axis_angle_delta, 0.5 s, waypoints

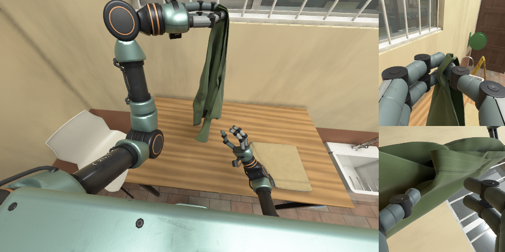R 454 -130 323, 56 64 52, -27 -45 85, 50, tips 0 -34 145, 12 33 147, -12 33 147. L 568 -21 700, 43 -90 -4, -90 -43 0, 0, tips 0 7 146, 12 -4 147, -12 -3 147. Base. Camera 125 6 831, 56 6 -83, 10 -99 0

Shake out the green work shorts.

right position: 0.0 1.0 0.1; rotation: -0.23 -0.80 -0.55 19.1; gripper: 5.0; thumb: 0.0 0.0 0.0; index: 0.0 0.0 0.0; middle: 0.0 0.0 0.0
left position: 0.1 -0.6 0.2; rotation: 0.10 -0.24 0.97 1.5; thumb: 0.0 -2.5 -1.5; index: 0.0 2.0 -1.1; middle: 0.0 2.0 -1.1
base: 0.0 0.0 0.0
